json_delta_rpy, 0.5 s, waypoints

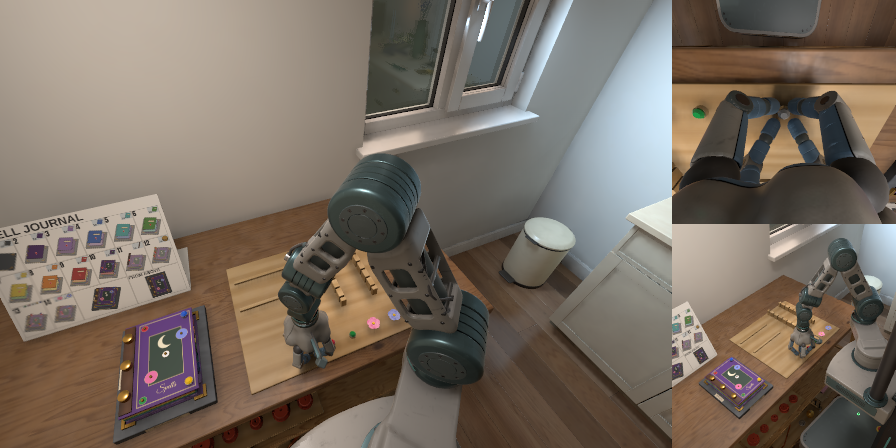R 368 82 28, 0 0 -100, 66 75 0, 23, tips 0 -21 157, 20 0 157, 0 21 157, -21 0 157. Base. Camera 18 136 791, 69 -24 -69, -33 -94 0

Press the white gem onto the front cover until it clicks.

{"arm": {"position": {"x": -0.2, "y": 0.1, "z": -2.5}, "rotation": {"roll": 0.1, "pitch": -0.1, "yaw": 0.0}, "grip": 0.09, "thumb": {"thumb_x": 0.0, "thumb_y": 4.0, "thumb_z": 1.0}, "index": {"index_x": -4.0, "index_y": 0.0, "index_z": 1.0}, "middle": {"middle_x": 0.0, "middle_y": -4.0, "middle_z": 1.0}, "ring": {"ring_x": 4.0, "ring_y": 0.0, "ring_z": 1.0}}}
